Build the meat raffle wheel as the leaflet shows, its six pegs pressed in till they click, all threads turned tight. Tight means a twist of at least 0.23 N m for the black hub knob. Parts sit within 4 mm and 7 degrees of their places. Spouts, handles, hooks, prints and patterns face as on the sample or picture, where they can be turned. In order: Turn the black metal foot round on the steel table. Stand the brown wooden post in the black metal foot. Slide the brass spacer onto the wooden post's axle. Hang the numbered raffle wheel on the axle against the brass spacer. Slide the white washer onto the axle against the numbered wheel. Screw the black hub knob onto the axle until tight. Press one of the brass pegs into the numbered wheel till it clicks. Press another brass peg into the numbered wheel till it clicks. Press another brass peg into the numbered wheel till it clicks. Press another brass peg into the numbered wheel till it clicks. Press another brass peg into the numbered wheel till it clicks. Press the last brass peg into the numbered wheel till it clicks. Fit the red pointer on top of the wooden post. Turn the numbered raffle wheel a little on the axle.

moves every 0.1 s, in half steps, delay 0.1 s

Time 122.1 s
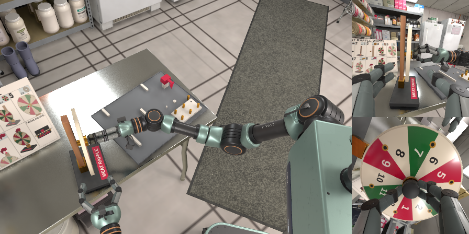C554 R444728386408500462519413454026t500478645i512522646m488521646e575725388 L454727342462504592592500538069t500544646i512458647m488458647e554729269

R505496497391500454500t500524490
R505496497392500453500i500482494
R503496497395498455500t500526488i500480493m500480493
R503494497395498455500t500527487i500479492m500479492
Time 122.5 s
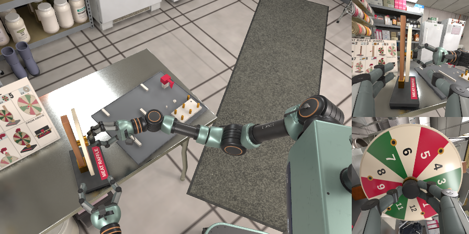C554 R444728386408500462488405528026t500478645i512521646m488521646e575726388 L454727342462504592592500538069t500544646i512458647m488458647e554729269

R504494499395500455500t500528487
R504494499391500454500i500478492m500478492
R504494499392500453500t500529486m500478491
R504492499392500453500i500477491m500477491
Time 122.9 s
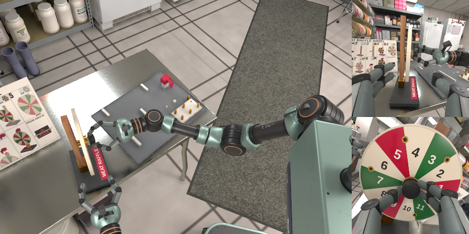C554 R444728386408500461467447578026t500478645i512521646m488521646e575726388 L454727342462504592592500538069t500544646i512458647m488458647e554729269

R504492499392500453500t500530485
R504492499392500453500i500476491m500476490
R504492499391500454500
R504492499392500453500
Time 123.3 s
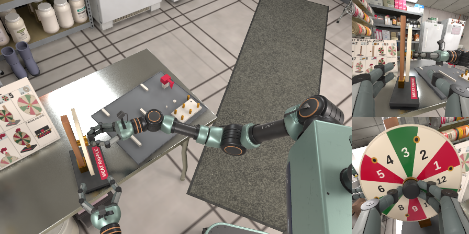C554 R444728386408500461464535586025t500479645i512522646m488521646e575726388 L454727342462504592592500538069t500544646i512458647m488458647e554729269

R504494501392500453500
R504494501395500455500
R502494501393500455500
R502494501391500454500
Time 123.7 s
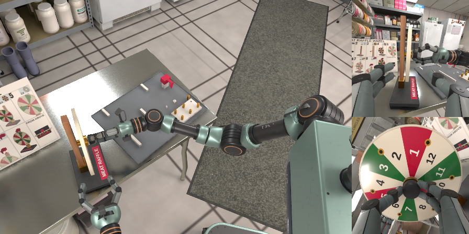C554 R444728386408500461485592535025t500479645i512522646m488521646e575725388 L454727342462504592592500538069t500544646i512458647m488458647e554729269

R502496501392500453500
R502496501394500453500
R504496501395500455500
R504498501393500455500
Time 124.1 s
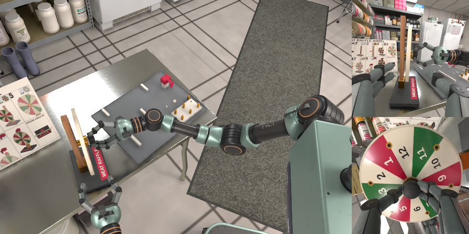C554 R443727386408500462513595470025t500479644i512522646m488521646e575725388 L454727342462504592592500538069t500544646i512458647m488458647e554729269

R504498501393500455500
R504498501402500457500
R504498499433500470500
hold
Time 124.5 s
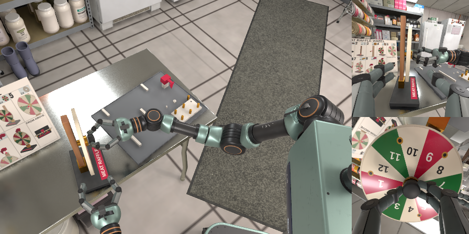C554 R443728386408500462536536414025t500479645i512522646m488521646e575725388 L454727342462504592592500538069t500544646i512458647m488458647e554729269

R504496499496500499500
hold
hold
R504496499505500503500t500523490i500481493m500481493
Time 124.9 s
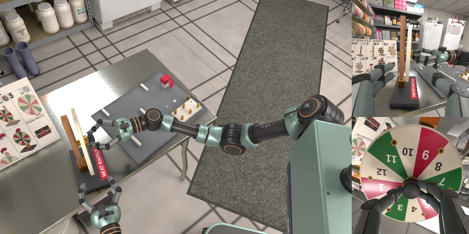C554 R443728386408500461537531412025t500479645i512522646m488521646e575725388 L454727342462504592592500538069t500544646i512458647m488458647e554729269

R504496499510500506500t500508497i500493498m500493498
R504496499514500505500t500499500i500501500m500501500
R504496499520502508500t500498500i500502500m500502500
R504496499551502523500t500498500i500503500m500503500
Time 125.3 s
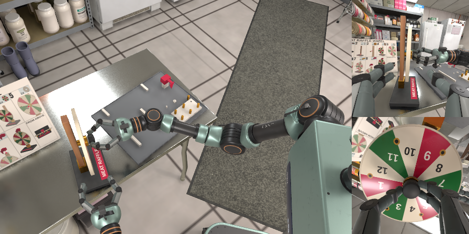C554 R443728386408500461536537414028t500477645i512523647m488522646e575725388 L454727342462504592592500538069t500544646i512458647m488458647e554729269

R504496499583500538500t500497500i500503500m500503500
R504498499603500544500m500503500
R504498499608500547500m500503500
R503498497606500547500t500499500
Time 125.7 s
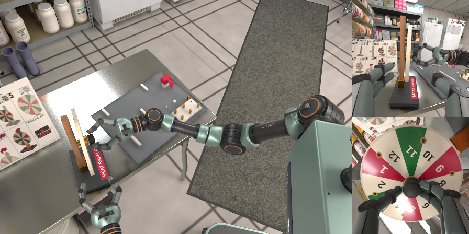C554 R444727386408500461520585452035t500474645i512527647m488526647e575725388 L454727342462504592592500538069t500544646i512458647m488458647e554729269

R503496497608500547500t500499500
R503496495608500547500t500499500
R503498495605500545500
R503498497606500547500t500499501
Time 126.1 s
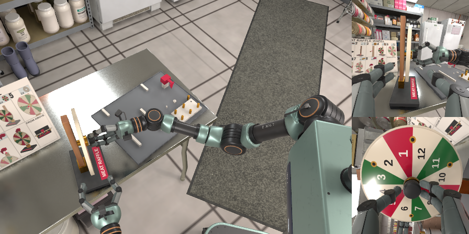C554 R444727386408500461490596524037t500473645i512527647m488527647e575725388 L454727342462504592592500538069t500544646i512458647m488458647e554729269

R504498499606500547500
R504498499608500547500
R501500498608502547500
R501498498606502547500
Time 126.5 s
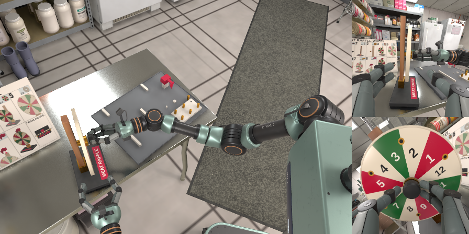C554 R444727386408500461466547582038t500472646i512527647m488527647e575725388 L454727342462504592592500538069t500544646i512458647m488458647e554729269

R503500497606500547500
R504498499608500547500
R502500501607500545500
R502498501608500547500
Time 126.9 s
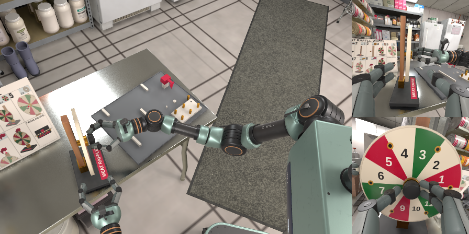C554 R444728386408500462464467587038t500472646i512527647m488527647e575726388 L454727342462504592592500538069t500544646i512458647m488458647e554729269

R502498500606500547500
R502498500610500548500
R502498500608500547500
R502498501608500547500
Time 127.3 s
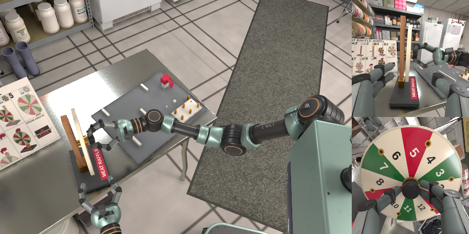C554 R444728386408500461481414547038t500472646i512527647m488527647e575725388 L454727342462504592592500538069t500544646i512458647m488458647e554729269

R502498500608500547500
R500496500605502545500
R500496500608502547500
R502496500606500547500
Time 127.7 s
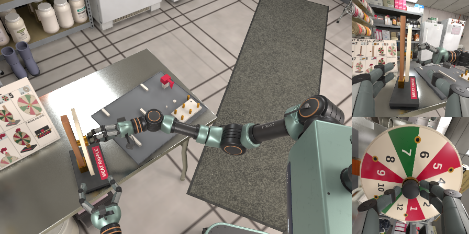C554 R444728386408500462515408465038t500472646i512527647m488527647e575725388 L454727342462504592592500538069t500544646i512458647m488458647e554729269

R502496501608500547500
R502496501608500547500
R502494500600500542500
R503496497564500528500
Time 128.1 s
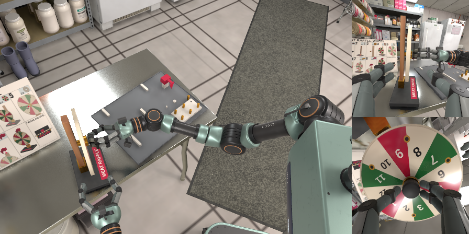C554 R443728386408500461536465414038t500472646i512527647m488527647e575725388 L454727342462504592592500538069t500544646i512458647m488458647e554729269

R503496497527500512500
hold
R502496500
R502498500498500500500t500505500i500496500m500496500
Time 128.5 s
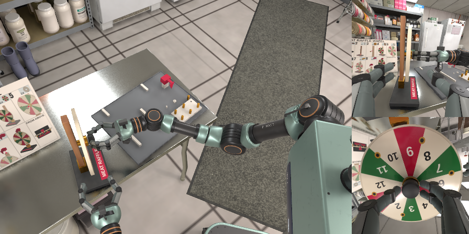C554 R444728386408500461538486409038t500472646i512527647m488527647e575725388 L454727342462504592592500538069t500544646i512458647m488458647e554729269

R502498500493500497500t500506500i500495500m500495500
R502498500488500495500t500506500i500495500m500495500
R502496500486500495500i500495500m500495500
R504496499482500492500t500500499i500499500m500498500
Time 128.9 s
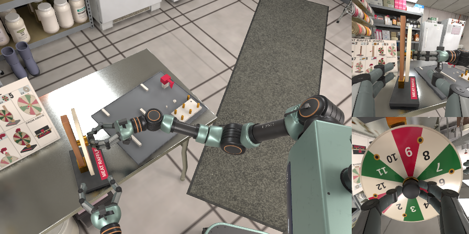C554 R443728386408500461538481410030t500476646i512523647m488524647e575725388 L454727342462504592592500538069t500544646i512458647m488458647e554729269

R503496497454500480500t500513495i500491497m500491497
R501498498422500467500t500525490i500482494m500483494
R501498498404500459500t500533484i500476490m500477491
R504498499402500457500i500476490
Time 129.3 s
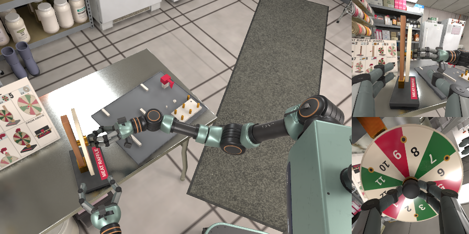C554 R443728386408500461532442425026t500478645i512522646m488521646e575725388 L454727342462504592592500538069t500544646i512458647m488458647e554729269

R505496497404500457500i500475490m500477491
R505496497402500457500
R505496497400500458500
R504496499400500458500
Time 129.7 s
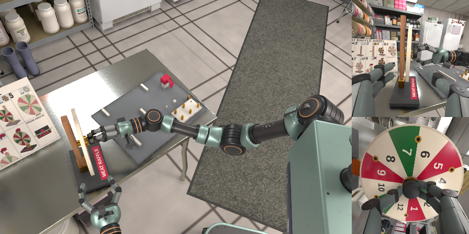C554 R443728386408500461508402481025t500479645i512521646m488521646e575725388 L454727342462504592592500538069t500544646i512458647m488458647e554729269

R504494499400500458500
R504494499402500457500
R505494497404500457500
R505494497404500459500
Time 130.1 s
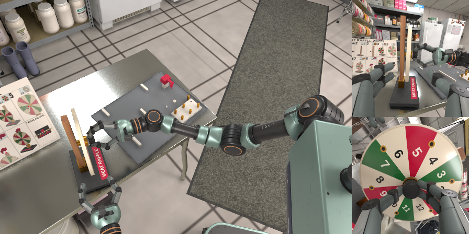C554 R443728386408500462483411542025t500479645i512521646m488521646e575725388 L454727342462504592592500538069t500544646i512458647m488458647e554729269

R506494499400500458500
R504492499400500458500
R504492499402500457500
R504492499402500457500
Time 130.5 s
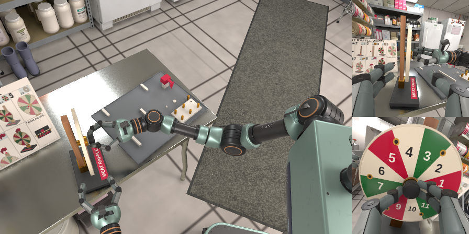C554 R443728385408500462463474589025t500479645i512521646m488521646e575726388 L454727342462504592592500538069t500544646i512458647m488458647e554729269

R504492499400500458500
R504492501402500457500
R504494501400500458500
R504494501402500457500
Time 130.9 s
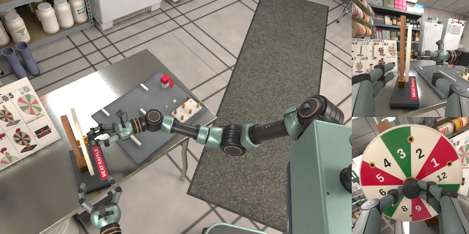C554 R443728385408500461466547581025t500479645i512522646m488521646e575725388 L454727342462504592592500538069t500544646i512458647m488458647e554729269

R504494501399500456500
R504494501406500460500
R506498499436500474500t500529486m500474489
Ri500479491m500470488
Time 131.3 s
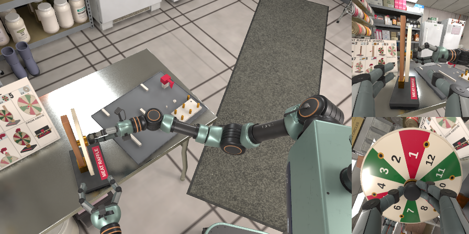C554 R443727387407499462485593534023t500481644i512518646m488525647e575725388 L454727342462504592592500538069t500544646i512458647m488458647e554729269

hold
R508502492495498497500
hold
hold
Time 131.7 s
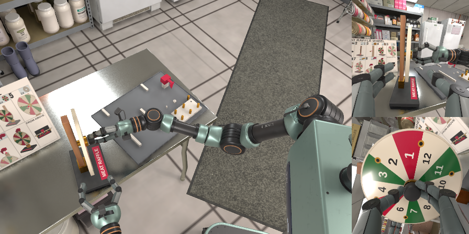C554 R443727387408499462487595530023t500481644i512518646m488525647e575725388 L454727342462504592592500538069t500544646i512458647m488458647e554729269

R506502492502500500500t500521491i500486494m500476492
R506502492507500503500t500507497i500495498m500492498
R506502492509500504500t500499500i500501500m500501500
R506502492516498507500t500498500i500502500m500502500
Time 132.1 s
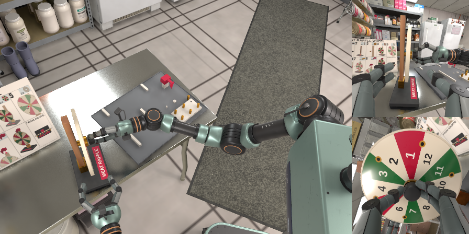C554 R443727387407500462486593533024t500480644i512518646m488525647e575725388 L454727342462504592592500538069t500544646i512458647m488458647e554729269

R507502494546498520500t500497500i500503500m500503500
R505502495580500533500t500496500i500503500m500504500
R505504495598502543500t500494501i500506500
R503502497603500544500t500494501i500506500m500499500
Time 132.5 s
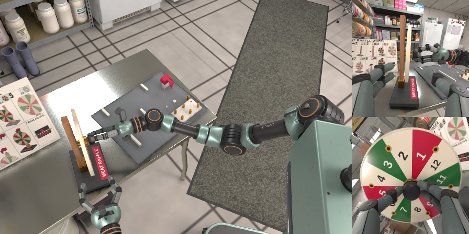C554 R444727386408500462473570566033t500476645i512523646m488530647e575725388 L454727342462504592592500538069t500544646i512458647m488458647e554729269

R504500499603500544500t500496501i500504500
R504498501596500541500t500499500
R517500504571500531500
R531498511541500517500
